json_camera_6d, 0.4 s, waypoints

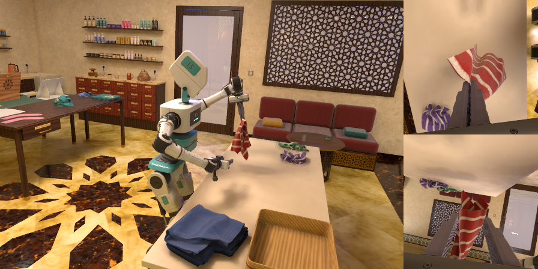R 162 163 1850, 44 -4 90, -89 -15 43, 51. L 281 -107 2003, 20 96 21, -94 12 32, 2. Base. Camera 857, 5 -95 -30
{"right": {"position": [0.162, 0.163, 1.850], "rotation": [-0.114, 0.988, 0.105, -0.890, -0.149, 0.432], "gripper": 0.051}, "left": {"position": [0.281, -0.107, 2.003], "rotation": [-0.284, 0.265, -0.922, -0.938, 0.123, 0.324], "gripper": 0.002}, "base": [0.000, 0.000, 0.000]}

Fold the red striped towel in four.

{"right": {"position": [0.164, 0.164, 1.853], "rotation": [-0.134, 0.980, 0.145, -0.875, -0.186, 0.446], "gripper": 0.051}, "left": {"position": [0.280, -0.107, 1.999], "rotation": [-0.318, 0.268, -0.910, -0.927, 0.115, 0.358], "gripper": 0.003}, "base": [0.000, 0.000, 0.000]}
